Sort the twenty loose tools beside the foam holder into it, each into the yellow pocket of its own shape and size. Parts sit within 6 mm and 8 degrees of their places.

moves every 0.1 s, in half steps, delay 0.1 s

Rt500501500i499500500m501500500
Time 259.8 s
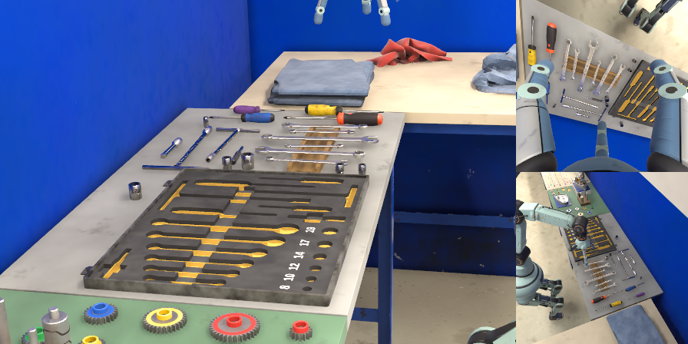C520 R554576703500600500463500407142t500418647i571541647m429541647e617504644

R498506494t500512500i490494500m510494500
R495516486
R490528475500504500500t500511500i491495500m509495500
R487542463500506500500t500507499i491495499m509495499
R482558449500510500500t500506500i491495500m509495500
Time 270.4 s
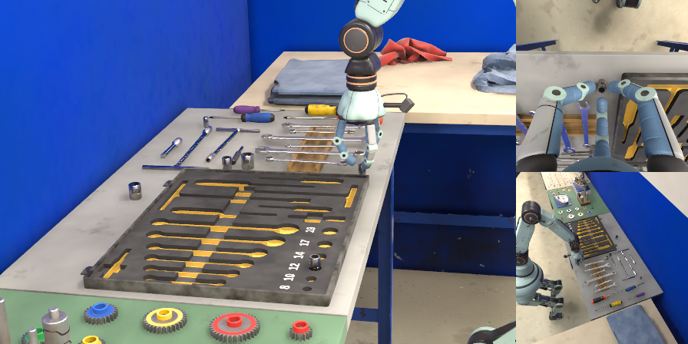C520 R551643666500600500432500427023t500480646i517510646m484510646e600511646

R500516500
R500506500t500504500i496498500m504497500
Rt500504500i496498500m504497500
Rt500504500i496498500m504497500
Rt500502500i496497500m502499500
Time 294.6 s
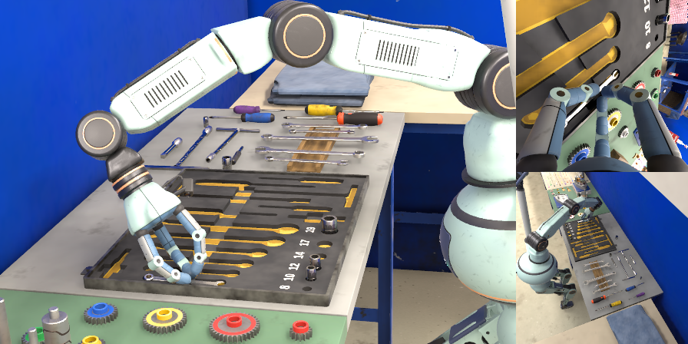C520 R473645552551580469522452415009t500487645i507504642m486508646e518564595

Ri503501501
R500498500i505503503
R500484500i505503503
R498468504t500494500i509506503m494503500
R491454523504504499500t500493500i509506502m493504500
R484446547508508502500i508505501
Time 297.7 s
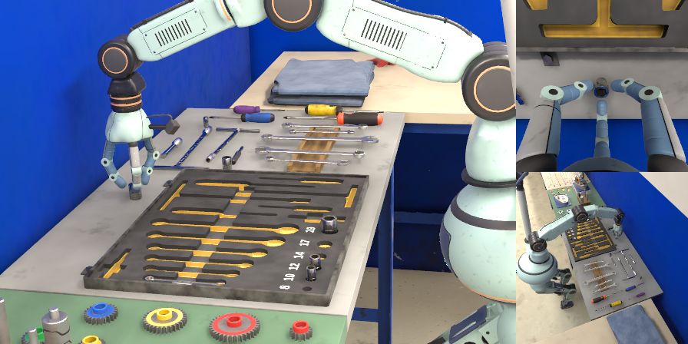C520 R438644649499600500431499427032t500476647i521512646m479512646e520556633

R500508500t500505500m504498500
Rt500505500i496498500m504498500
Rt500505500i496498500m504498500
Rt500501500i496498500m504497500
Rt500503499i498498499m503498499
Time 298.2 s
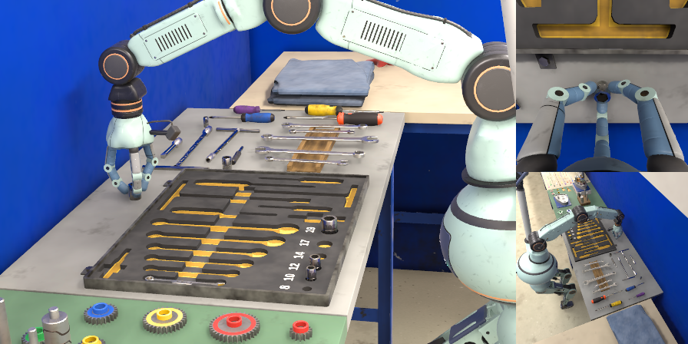C520 R438646649499600500431499427021t500483647i516510647m483510647e520557633

R500498500t500507497i493495496m508495496
R500486500t500511495i488493493m513493493
R502468499t500512494i487492492m514492492
R514448488i487493493m513492492
R532438476
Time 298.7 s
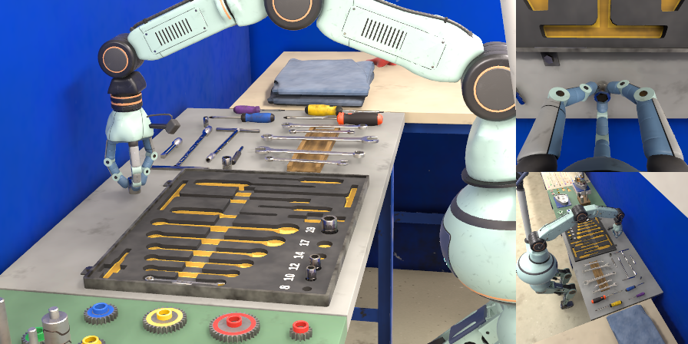C520 R438641648499600500431499427019t500484647i515509646m485509646e520555633

R559446455
R584462435t500510495
R598480424
R601492421
R601498421
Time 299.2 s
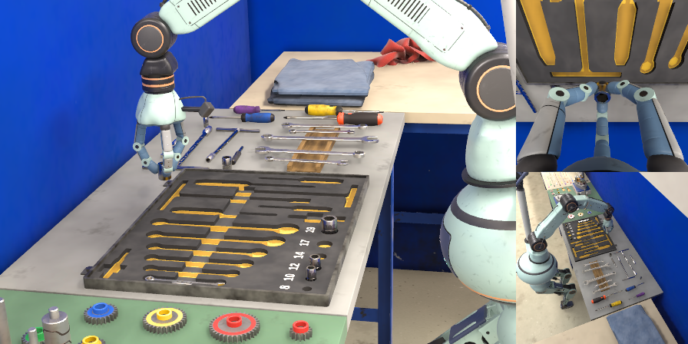C520 R458631633498600500431499427019t500484646i515509646m485509646e534532626

R600500422
R601500421
R598498424
R601498421
R600500422
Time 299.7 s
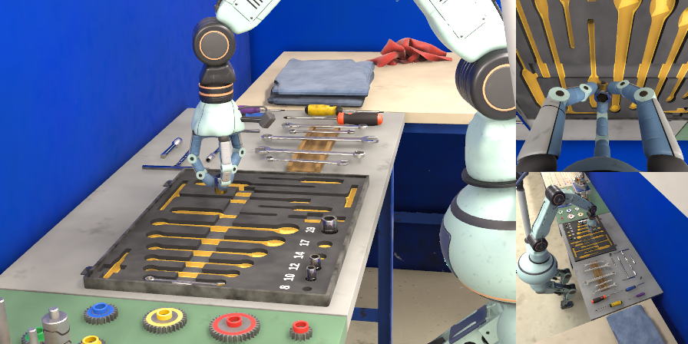C520 R485631612498600500431499427018t500484646i515509646m485509646e552515618

R601500421
R600500422
R598502424
R595506423
R586518431
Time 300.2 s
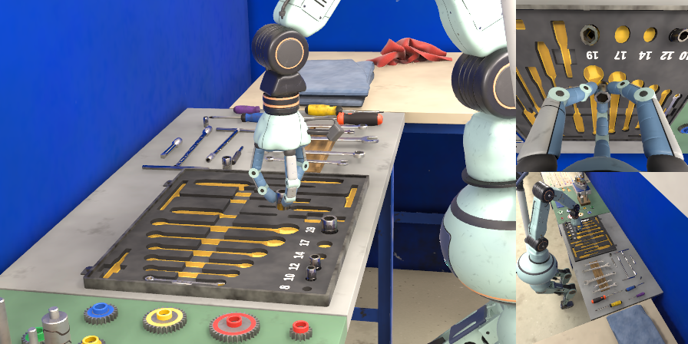C520 R513632590498600500431499427018t500484646i515509646m485509646e568506614

R571526444
R545532462
R521530481
R507518493
R502506499499500498500
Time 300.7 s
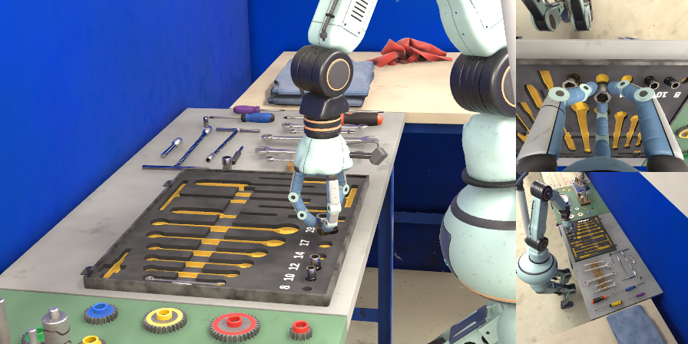C520 R527639579499600500431499427018t500484646i515509646m485509646e569506610

hold
hold
R500512500
R500522500502500499500
R500524500
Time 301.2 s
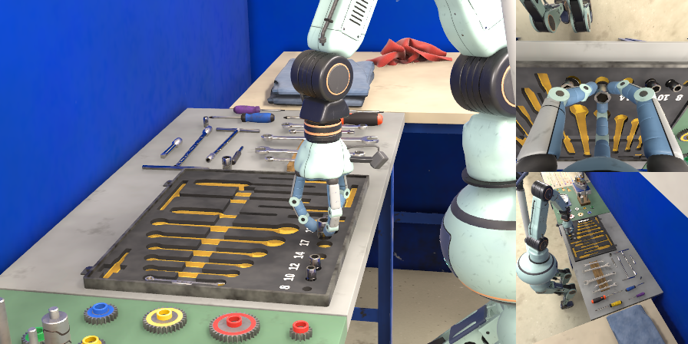C520 R527641579500600500431500427018t500484646i515509646m485509646e568507609

R500524500t500508496i491494495m509494495
R500518500t500503499i497498499m503498499
R500510500t500499500i501501500m499501500
Rt500497500i503502500m497502500
Rt500495500i504503500m496502500
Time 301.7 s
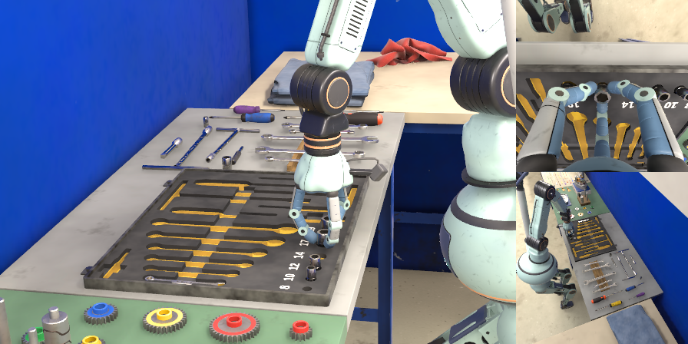C520 R527645579500600500431500427021t500482647i516510646m483510646e563509607

Rt500491500i507504500m493504500
Rt500493500i505502500m496502500
Rt500496500
R500498500
R500486500
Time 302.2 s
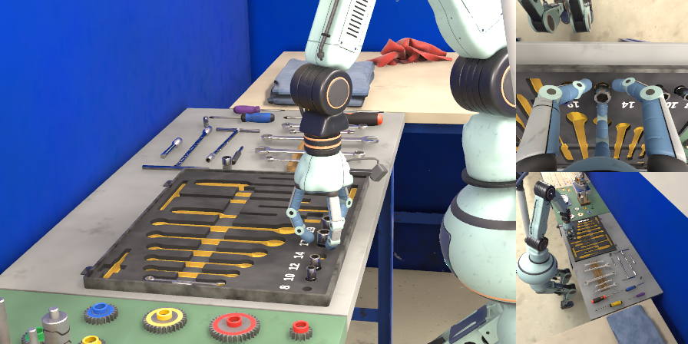C520 R527645579500600500431500427036t500474647i522513646m478513646e563509607

R498472501t500503500i497499500m502498500
R498452504t500504499i496498499m504497499
R493440514t500503500i498499500m502498500
R473448550499508496500t500504499i496498499m504498499
R455466586499516491500t500499500i501500500m499501500
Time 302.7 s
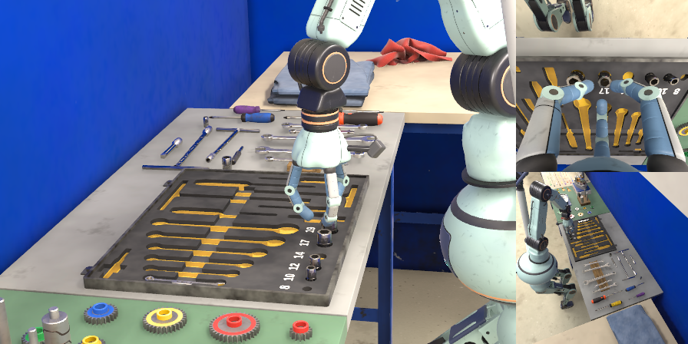C520 R525634582500600500431500428029t500477646i520511646m481511646e571505611

R446484605499520488500t500503499i496497499m504498499
R445494610500524486500t500499501i501500501m499501501
R453500616500526486500
R466502620502526484500m498501501
R480502623503526486500
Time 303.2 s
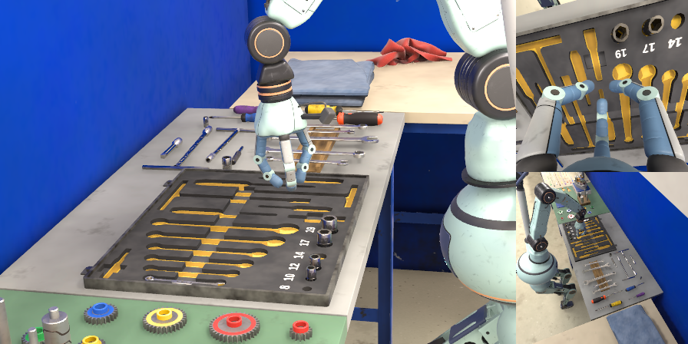C520 R513631611512599497418508444028t500478647i519510646m481511646e567507618

R491502625504526485500i501501500
R502502624504526485500
R509504627504526485500
R517504624506524484500
R526502623506524484500
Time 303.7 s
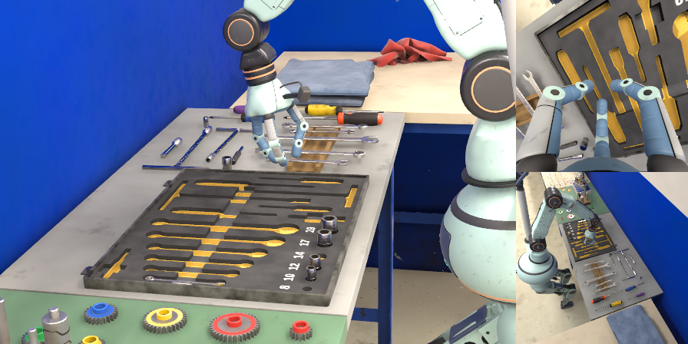C520 R512631645525597494409521465029t500478647i520511646m481511647e559511628

R529502621508524483500
R534502622508524483500
R537504618509524484500
R538504619510524483500
R539502621509524482500
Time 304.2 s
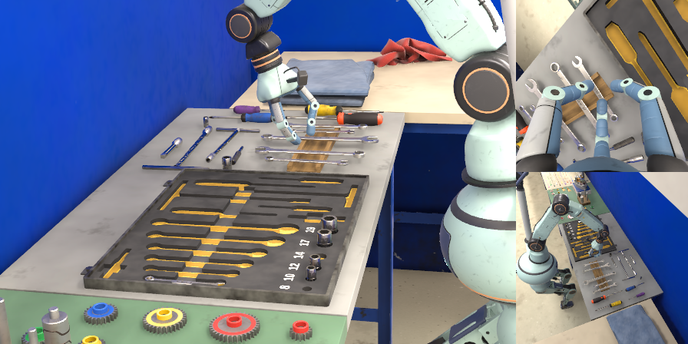C520 R522631677537592491408536488029t500478647i520511646m481511647e554518642

R541502620509522482500
R539504618510522483500
R539506614510522483500
R534510603510520483500
R528516587510516486500
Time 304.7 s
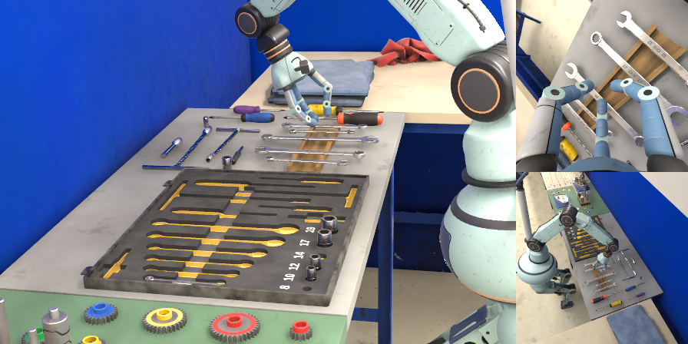C520 R533631712550586488415552513029t500478647i520511646m481511647e550532664

R516524552506508491500
R506530520
R501522502502500499500
hold
hold
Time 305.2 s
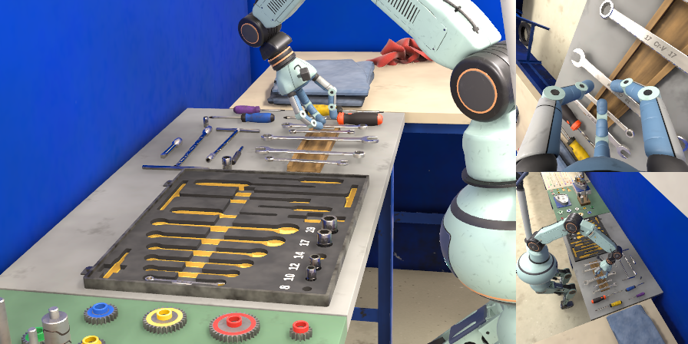C520 R536636719553584488418555518029t500478647i520511646m481511647e549538669

hold
R499510498
R499522498
R498532501
R498536501
R498530501501500502500
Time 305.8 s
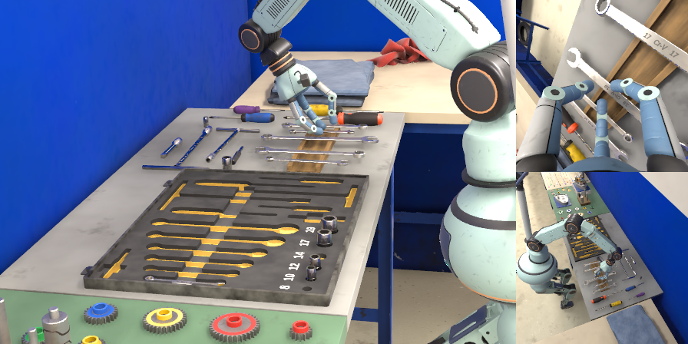C520 R536640719553584488418555518029t500478647i520511646m481511647e548540670

R500522500t500506500i496498500m504498500
R500512500
R500506500t500506500i496498500m504498500
Rt500504500i496497500m502499500
Rt500502499i498499499m502499499
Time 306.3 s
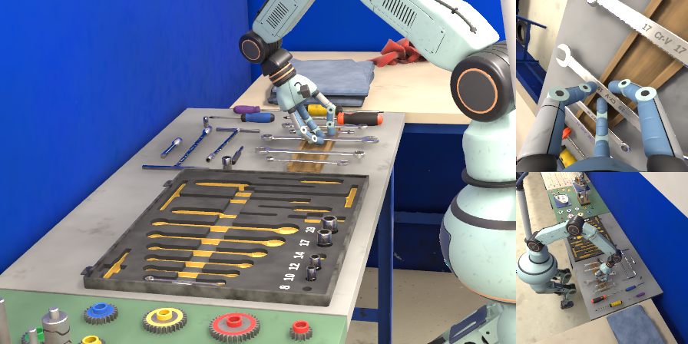C520 R535646719553584489418554518021t500483647i517510647m483510647e547543671

Rt500504498i494497497m506497497
Rt500506496i491495495m510495495
R500498500t500507496i489495494m511494494
R500486500i490495495m511495495
R499470496t500502499
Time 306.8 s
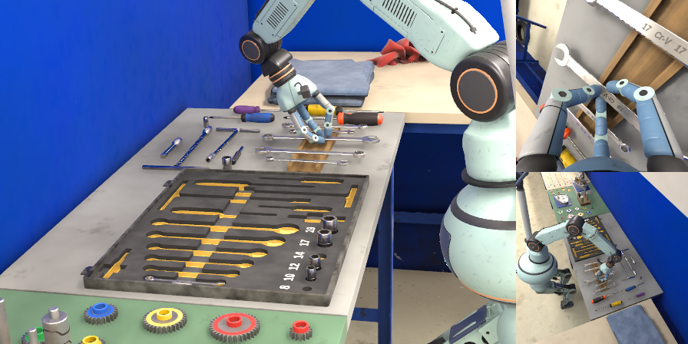C520 R536645719553584489418554518012t500491643i515507645m485506645e547543671

R492452481
R482446459
R468456428
R457472401
R449486387
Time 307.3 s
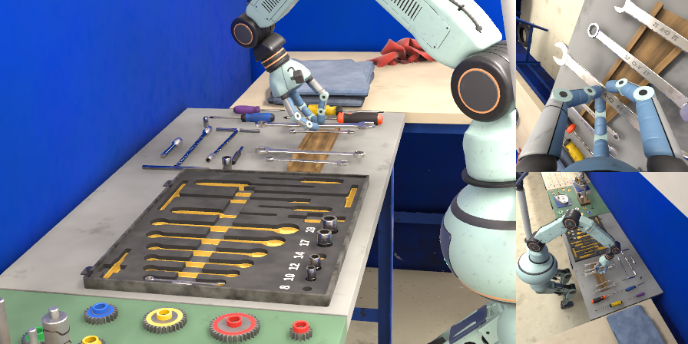C520 R530634707553584489418554518011t500492642i516506645m485505645e548534664

R449496387499502498500
R449500387
R450500384
R451498386
R449500387
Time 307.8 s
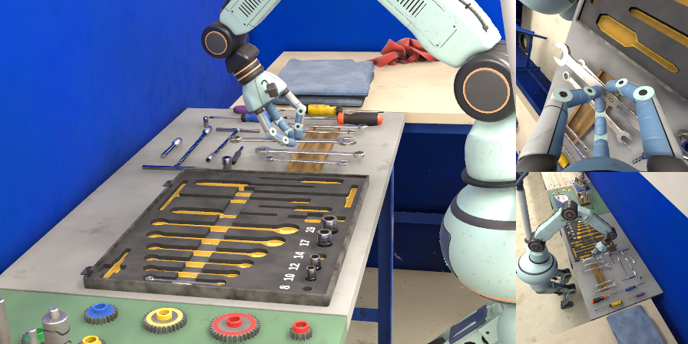C520 R517633676553584489418554518011t500492642i516505645m485505645e543529648

R448500385
R449500387
R450498384
R450500384
R448500385498502501500
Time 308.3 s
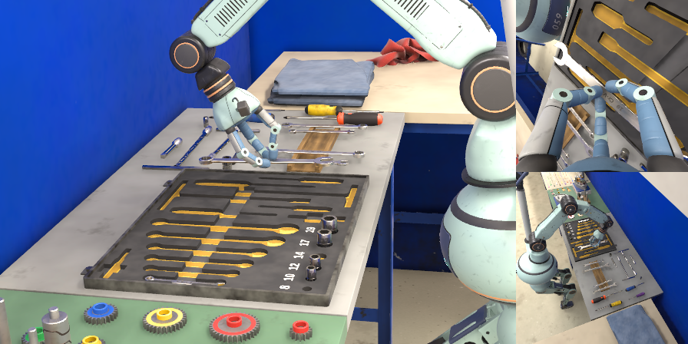C520 R503633644553584489418555518011t500492642i516505645m485505645e538529635

R448500385
R449502387
R452508390
R457516401500502500500
R463524417
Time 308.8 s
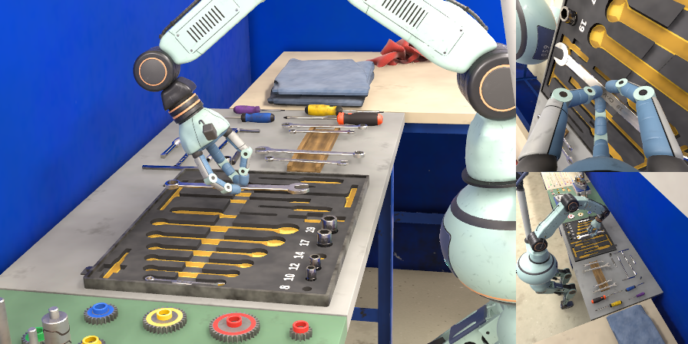C520 R490634613553584488418554519011t500492642i516505645m485505645e531535622

R477528448
R486528473
R496516491
R499504498
hold
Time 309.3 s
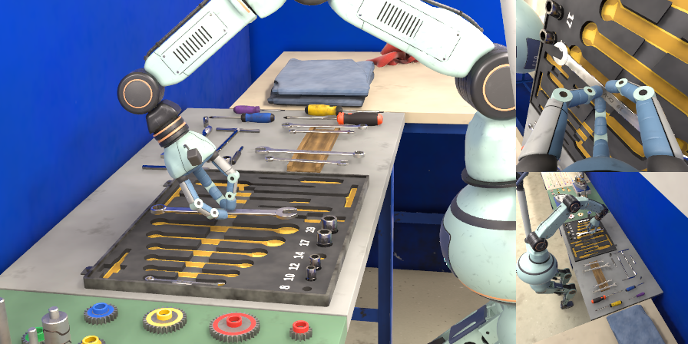C520 R485640603553584488419555519011t500492642i516505645m485505645e526543616

hold
R498506501
R499514503502500503500
R499518503
R498516501502500503500
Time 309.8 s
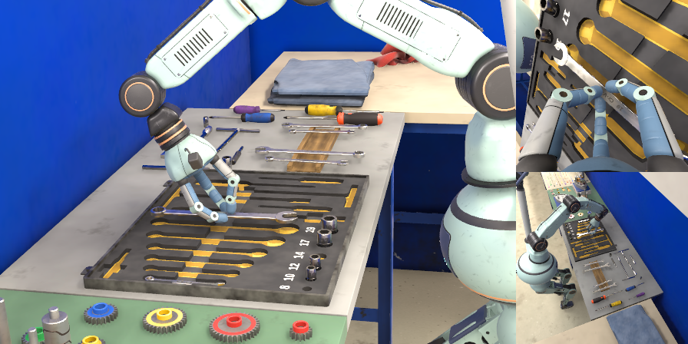C520 R485642603552585489418553520011t500492642i516505645m485505645e525543616

R498516501
R500512500i490498496
R501508502t500497501i493500497m506500497
R500506500t500491503i499503500m500503500
Rt500487504i503505501m496505501
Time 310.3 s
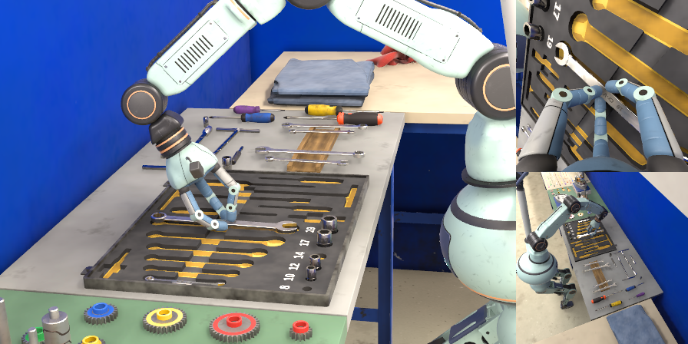C520 R485646604551585489417552520012t500491643i516506645m485506645e525544616

Rt500489503i503505501m496505501
Ri503504501
Ri502502501
R500498500i502502501
R500486500i502502501
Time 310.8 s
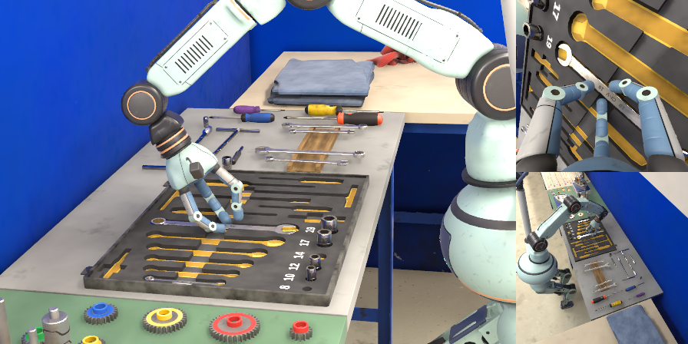C520 R485646603551585489417552520027t500478646i518510646m481511646e524544616

R502472503i500501500m501500500
R512456521t500504499i495497498m505497498
R525450544t500501500i499499500m501500500
R538460573500502500500t500503499i496497498m504498498
R551476596t500499501i501500501m498501501
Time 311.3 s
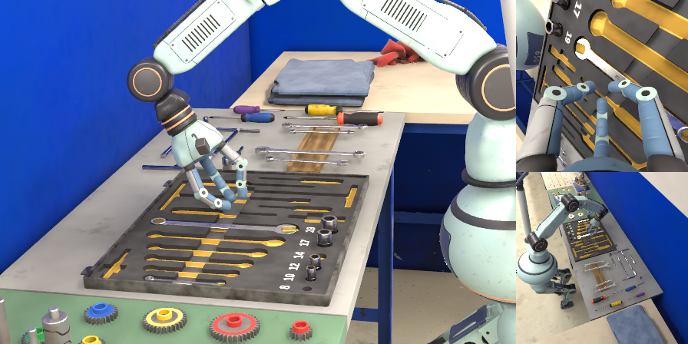C520 R489636610551585489417552520023t500480646i517510646m483510646e529538618

R557488609499502498500m499500501
R558496610499502498500
R559500612501502497500
R558500610501502497500
R558500610
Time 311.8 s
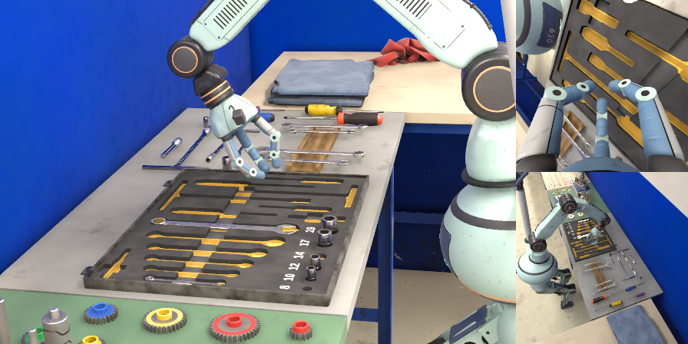C520 R504634640551585487418553522025t500480647i518510647m482510647e538528631

R558500610499502498500
R559500612
R557502609
R554504601502502499500
R544506586
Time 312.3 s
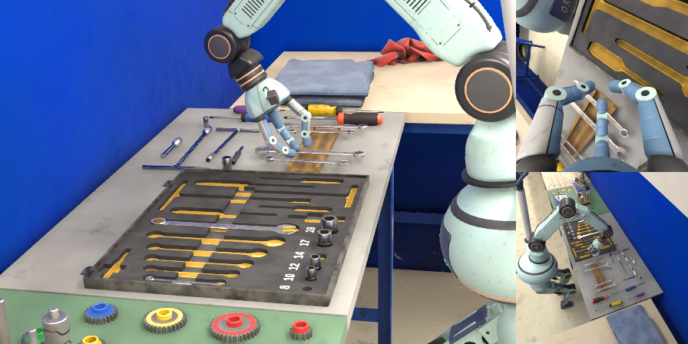C520 R520634670551584485419554523025t500480647i518510647m482510647e545526644

R530510562
R519512538
R510508518
hold
hold
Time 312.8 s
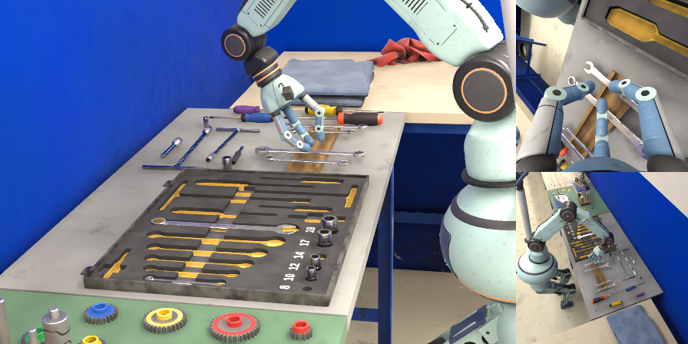C520 R527637682552584485419554524025t500480647i518510647m482510647e547528651

hold
R499510498
R499524498
R499532498
R499534498
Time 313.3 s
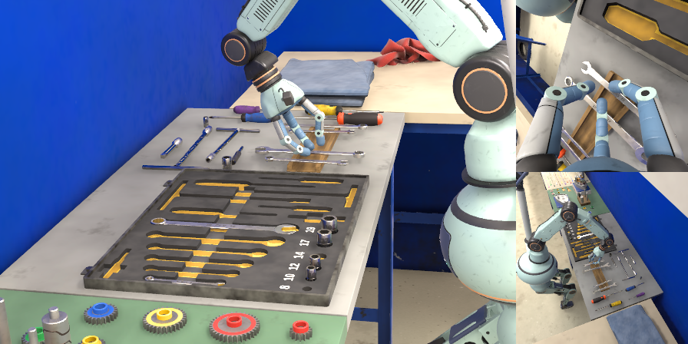C520 R527640682552584485419554524025t500480647i518510647m482510647e546529652

R500528500
R500522500t500506500i495497500m504498500
R500514500500500500500
R500506500t500506500m505497500
Rt500505500i495497500m505497500
